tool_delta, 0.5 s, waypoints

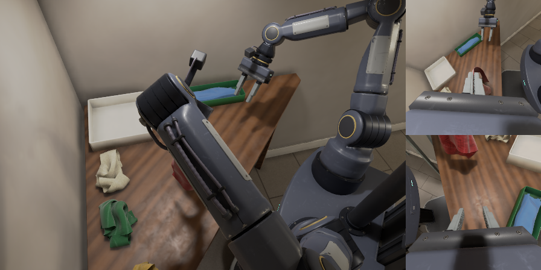R 172 708 743, -37 82 -44, -72 5 70, 44. L -9 472 456, 15 72 67, 86 23 -45, 2. Base. Camera 889, 3 78 62, 100 -4 0

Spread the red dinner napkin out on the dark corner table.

R500500500 L524489495497503494502 B500500500
